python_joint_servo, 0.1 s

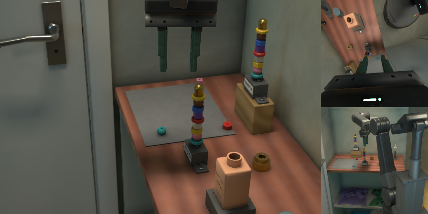R joints -11 30 57 0 94 134, 598 36 1080, -1 0 -100, -83 55 1, 39. Torso joints 359. Camera 121 -592 1468, 49 70 -51, 82 -57 0
arm.servo_j([-0.186, 0.530, 0.989, 0.004, 1.633, 2.345])
arm.gripper.move(0.039)
torso.move(0.359)

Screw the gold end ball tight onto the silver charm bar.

finish()
